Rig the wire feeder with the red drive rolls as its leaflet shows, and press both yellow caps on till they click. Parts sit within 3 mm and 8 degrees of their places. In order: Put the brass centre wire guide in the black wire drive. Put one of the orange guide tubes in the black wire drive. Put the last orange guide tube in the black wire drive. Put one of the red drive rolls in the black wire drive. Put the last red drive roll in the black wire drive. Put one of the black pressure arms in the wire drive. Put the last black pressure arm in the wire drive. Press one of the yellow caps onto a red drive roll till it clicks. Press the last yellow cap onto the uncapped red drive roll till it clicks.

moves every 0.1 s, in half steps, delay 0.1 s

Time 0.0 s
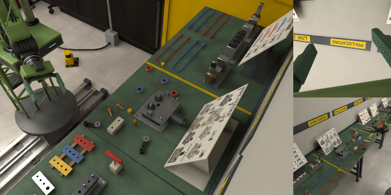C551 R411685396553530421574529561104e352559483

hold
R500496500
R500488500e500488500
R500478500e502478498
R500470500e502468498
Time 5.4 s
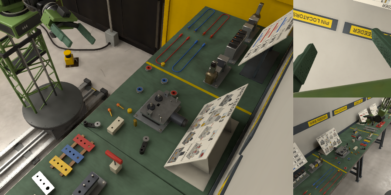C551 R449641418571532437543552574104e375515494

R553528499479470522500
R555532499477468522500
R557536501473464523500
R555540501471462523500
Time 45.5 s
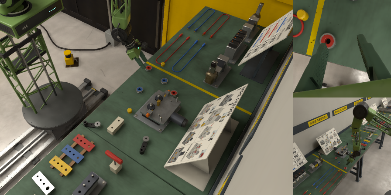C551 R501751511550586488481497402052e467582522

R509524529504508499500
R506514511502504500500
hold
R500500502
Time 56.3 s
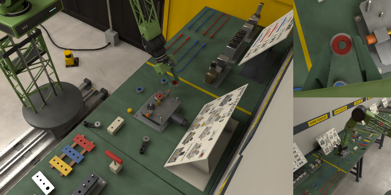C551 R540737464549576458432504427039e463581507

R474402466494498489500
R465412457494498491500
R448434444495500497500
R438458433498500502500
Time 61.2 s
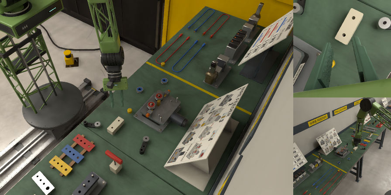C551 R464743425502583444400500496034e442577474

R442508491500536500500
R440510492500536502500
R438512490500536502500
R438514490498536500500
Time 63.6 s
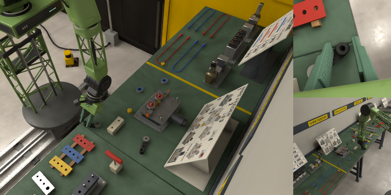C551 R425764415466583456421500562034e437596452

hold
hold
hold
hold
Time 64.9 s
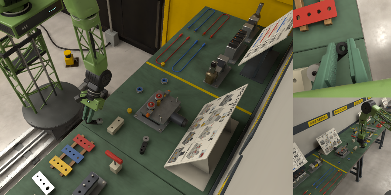C551 R431755414474583451415504552019e436587457

R568474495498464490500
R566478495500464488500
R564480496500462488500
R564480496500462490500
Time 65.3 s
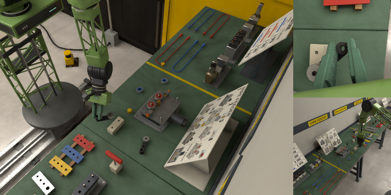C551 R446750413494584446404511527019e435582460

R564480498500464490500
R562480498502464489500
R561482498503462491500
R559482499501462492500
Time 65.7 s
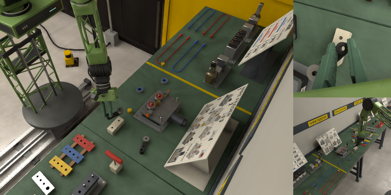C551 R460745412515584448402517499019e433578461

R559484501501462494500
R559484501501462494500
R559484501501462494500
R559484501501462496500
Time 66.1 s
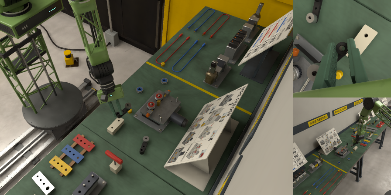C551 R473742413533583456407521471019e431577460

R559484502500462498500
R559484502498462498500
R557486501498464498500
R557486501496464499500
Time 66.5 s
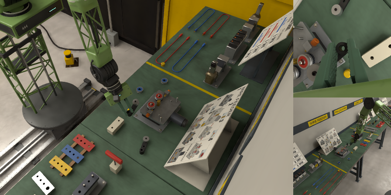C551 R486738413545583466419522446019e431577460

R559486501494462501500
R559488501492462503500
R559490501490464504500
R561490500490464504500
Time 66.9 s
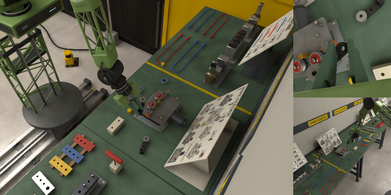C551 R499736413552582476437517424019e432578460

R563490500488464504500
R563496500487466504500
R561504500487470504500
R557510499488472504500
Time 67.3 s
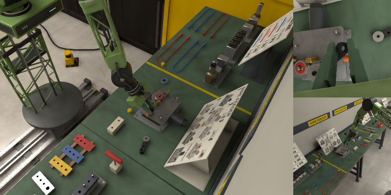C551 R513735413554582482460507409019e437583462

R542514497490478504500
R524518498494486503500
R510512500
hold
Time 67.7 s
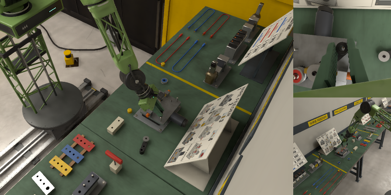C551 R521738413554583485473500404019e440588461

R500498500
hold
R500502500
R498508500
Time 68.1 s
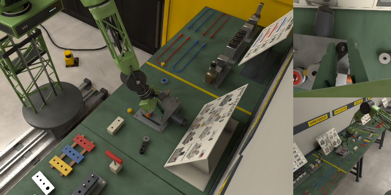C551 R522738413554583485473500404019e440588461

R498516500
R500520500
R500518500
R500522502
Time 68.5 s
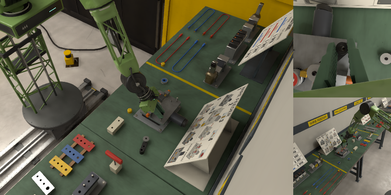C551 R522742413554583485473500404019e441591460

R500528500
R500530500
R500526500
R500514500
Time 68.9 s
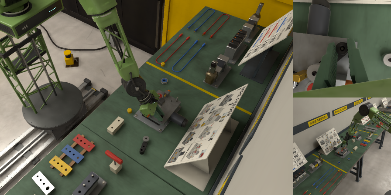C551 R522748413554583485473500404019e443596459

R500504500
hold
hold
R500500500500500500515
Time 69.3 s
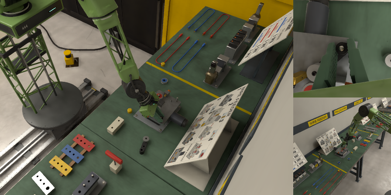C551 R522749413554583485473500404019e443596459

R500500500500500500508
hold
hold
hold
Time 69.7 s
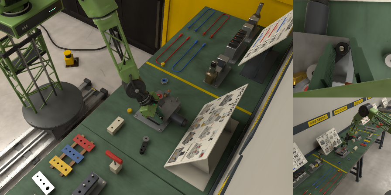C551 R522749413554583485473500404027e443596459

hold
R500470500
R498442498500502500507
R486450486501512496500
R475478470501524492500
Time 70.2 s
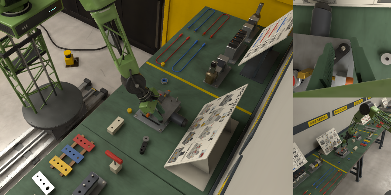C551 R520740412555582483469501405034e440589460

R473498462501528494500
R474500468501528494500
R475504470499528494500
R474506468497528496500
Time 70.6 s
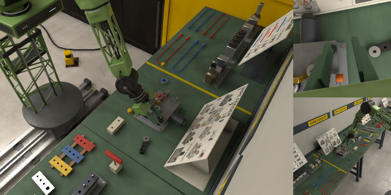C551 R514740404554579471449503414034e438589458

R475506470498528498500
R475508472498528498500
R477510469498530500500
R477510469498530500500
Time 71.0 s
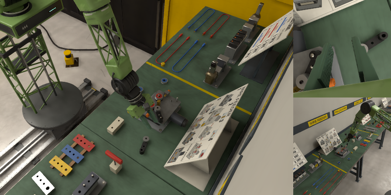C551 R508742396546578458430503429034e439590458

R477510473498528500500
R475512474498530502500
R475512472499530504500
R475514472501530504500
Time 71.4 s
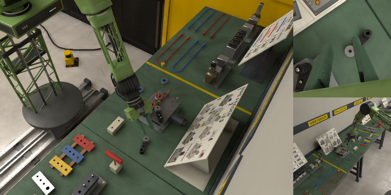C551 R504744391536578449417501444034e440592458

R475516472503530504500
R475520474503530504500
R475524474503528504500
R480526475505528503500
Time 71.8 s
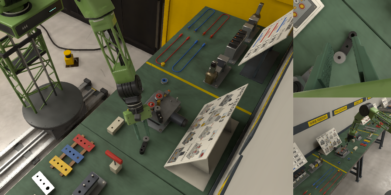C551 R498749385522580445407500463034e442597456

R485524480504522501500
R492520487502514502500
R495514493502508502500
hold
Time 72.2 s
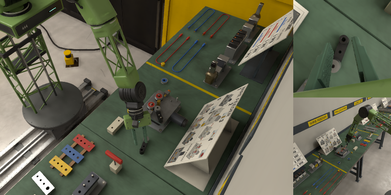C551 R496753381514582445403500475034e443602455

hold
hold
hold
R502516489
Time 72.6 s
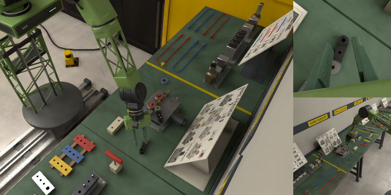C551 R496753381514582445403500475034e443602455

R505532481500502500500
R505538481
R504532487
R501526492
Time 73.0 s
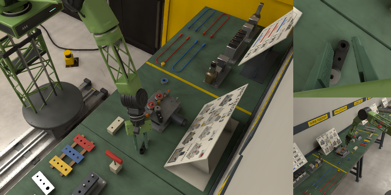C551 R497760378513582445403500476034e444609452

R501524494
R502514498
hold
hold
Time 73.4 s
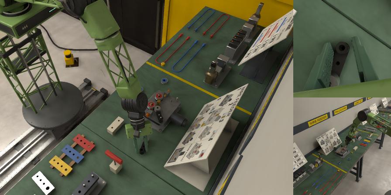C551 R497764377514582445403500476034e444612451

R500500500500500500466
hold
hold
hold
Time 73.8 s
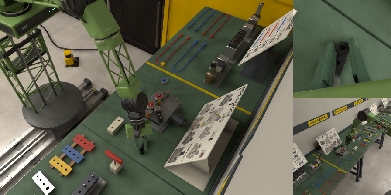C551 R497764377514582445403500476019e444612451

hold
hold
hold
hold
R500480500
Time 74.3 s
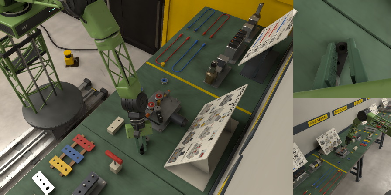C551 R497764377514582445403500476019e444612451

R500460500500498500500
R505446505498488498500
R510444509497478496500
R514442514497474496500
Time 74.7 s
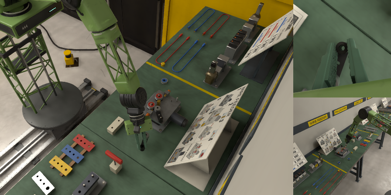C551 R498753378519581445405500467019e441603453

R517444517498472498500
R520452521498470498500
R520460523497472496500
R520464525497472496500
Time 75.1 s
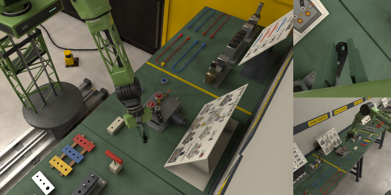C551 R502742382533579448415501448019e438593455

R525470528498472498500
R525472530496472499500
R526474532496470499500
R526478534498470498500
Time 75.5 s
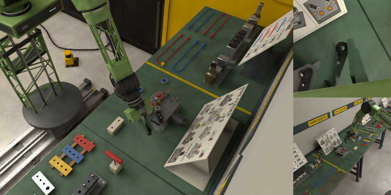C551 R508736389544577454428500430019e436587457

R528480534498470498500
R528482536498468500500
R529484540498466500500
R529486542498466500500
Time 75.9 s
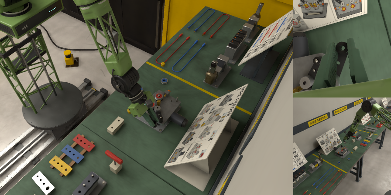C551 R514732397554577465447498415019e435584459

R531488543496464501500
R532490545498464500500
R530492546498464500500
R530494546498462502500
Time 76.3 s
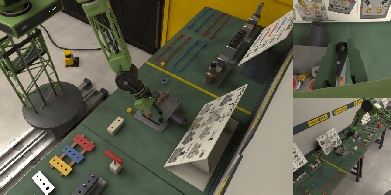C551 R521730407561576479472496404019e436583460

R528496548499462504500
R528498550501464504500
R530500550500464502500
R530502550501462504500
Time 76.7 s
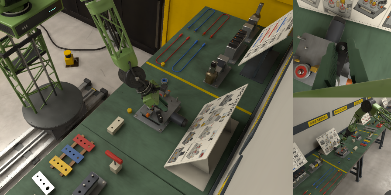C551 R528729418563578496500495400019e438584462

R527504552501462504500
R529504552501464504500
R529508552501464506500
R531510554503464506500
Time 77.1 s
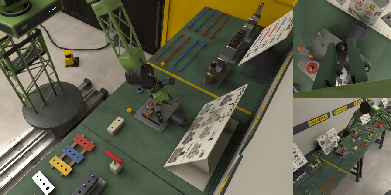C551 R535731431557580516532496405019e442588464

R531512556503464504500
R529518556503464504500
R527524552503468506500
R523526539501476504500
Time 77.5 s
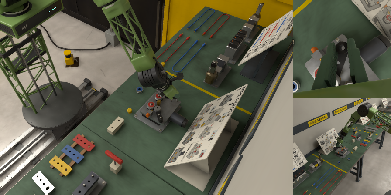C551 R541735442549582530553499415019e449595467

R514524526500484502500
R506516513502490502500
hold
hold
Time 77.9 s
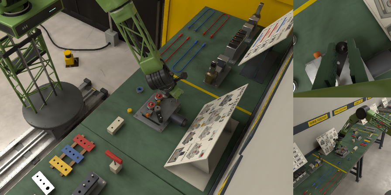C551 R543738445546582534560500420019e452599468

R498506498
R498516498
R500520498
R500520500
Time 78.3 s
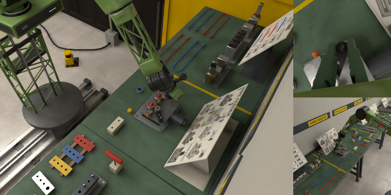C551 R542741445546582534560500420019e452601467

R500522500
R500526500
R500528500
R500526500
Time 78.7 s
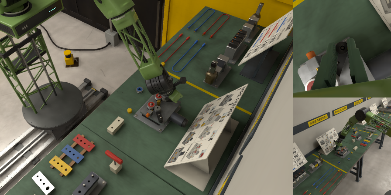C551 R543747445546582534560500420019e454606466

R500516500
hold
hold
R500502500500500500515
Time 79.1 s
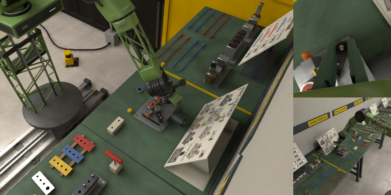C551 R543749445546582534560500420019e454607466

R500502500500500500508
hold
hold
R500498500
hold
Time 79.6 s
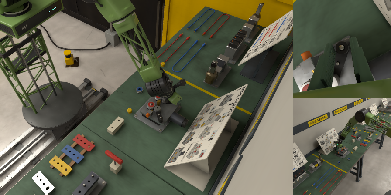C551 R543749445546582534560500420027e454607466

hold
R500468500
R499440506500500500506
R489444534498504500500
R484468565498510500500
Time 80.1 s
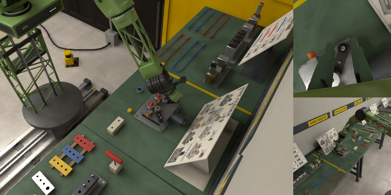C551 R542741447546582534559500419032e452598469

R481486584500512502500
R478496591500514502500
R479506593498514502500
R477508593498516502500
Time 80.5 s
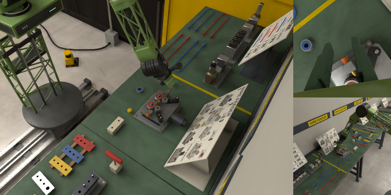C551 R538738465549583528551500414033e454587481

R477510593500516502500
R478514591500516502500
R480516588498516502500
R480516588498518502500
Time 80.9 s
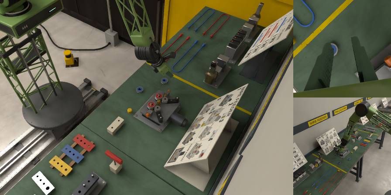C551 R533741486551583521539500408033e458582495

R480518588500518502500
R482522590500516502500
R482524590500516502500
R482526590500516502500
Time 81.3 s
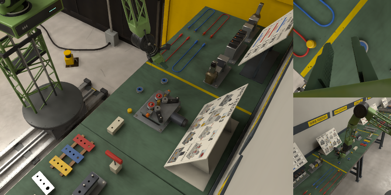C551 R529745506552584514527500404033e464582511

R485530581500512502500
R491532570500510502500
R496530551500508500500
R501526532500504500500
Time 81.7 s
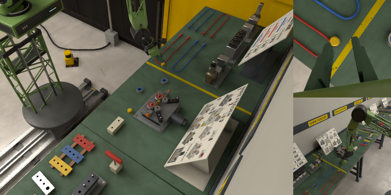C551 R526752523552585509518500402033e470586524

R500516514
hold
hold
hold
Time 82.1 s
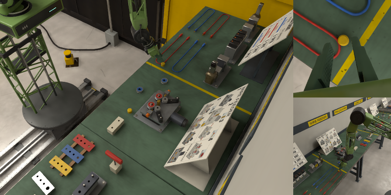C551 R526754526552585509516500401033e471587525

R511518502
R519532503
R519538503
R512532502500502500500
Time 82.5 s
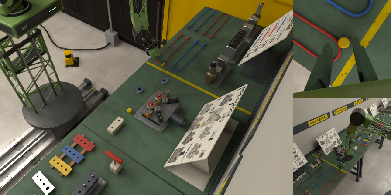C551 R529759526552585509517500401033e474593526

R508526501
R506524501
R502514500
hold
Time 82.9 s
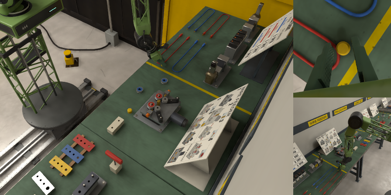C551 R530765527552585509516500401033e477598526

hold
R500500500500500500467
hold
hold
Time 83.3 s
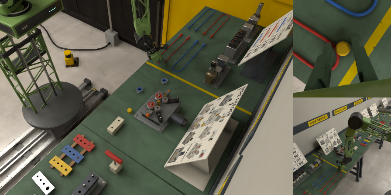C551 R530765527552585508516500401027e476598526

hold
hold
hold
hold
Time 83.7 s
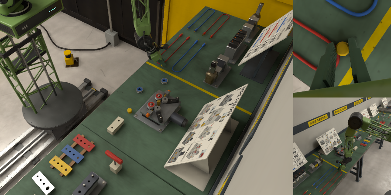C551 R530765527552585508516500401022e476598526

hold
R500480500
R499462494
R497454470500506500500
R494458440500512500500
